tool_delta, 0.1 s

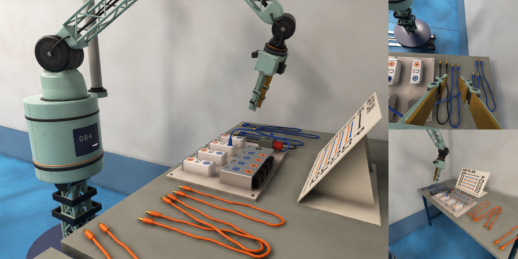R 275 238 1207, -18 93 32, 61 -15 78, 40. Base. Camera 1208, 0 29 96, 100 0 0

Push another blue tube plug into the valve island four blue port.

R488528521510510495500 B500500500
